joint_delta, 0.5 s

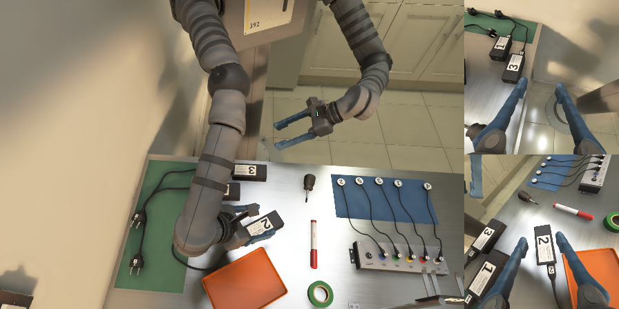R joints 91 1 121 46 -37 -130 89, 645 -286 72, -6 70 -71, 100 8 -1, 64. L joints 50 17 -54 96 -117 97 -83, 423 -105 92, -34 -69 -64, -89 45 -1, 64. Camera 854 -462 814, -50 22 -84, 41 91 0

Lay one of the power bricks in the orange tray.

R467499494483508527481500 L501500499499501501499500
